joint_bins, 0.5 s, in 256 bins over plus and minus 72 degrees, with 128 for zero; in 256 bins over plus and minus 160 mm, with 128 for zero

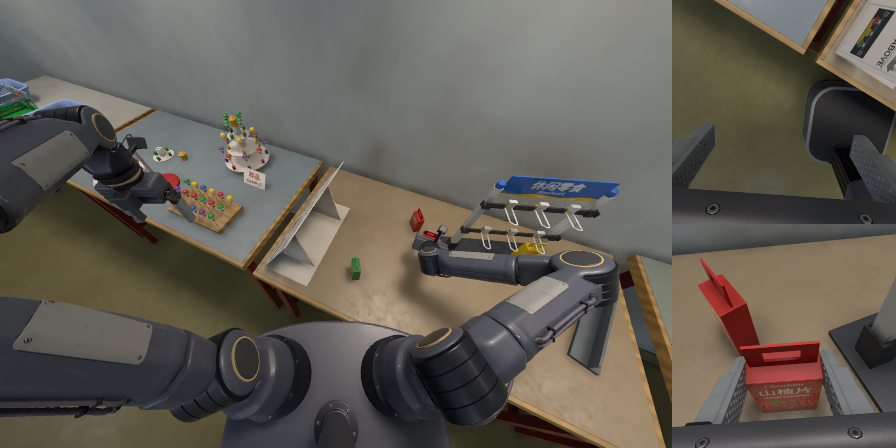R joints 60 69 39 115 9 -64 -60, 518 -367 74, 74 -34 -57, -42 -91 0, 55. L joints 18 3 -2 93 -19 78 -17, 371 411 401, 0 0 -100, 0 -100 0, 110. Torso joints 565. Base. Head 0 54. Camera 45 0 829, 58 0 -81, 0 -100 0

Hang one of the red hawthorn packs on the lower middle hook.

144 113 131 139 121 143 128 122 128 128 128 128 128 128 128 255 128 128 128 128 128 128
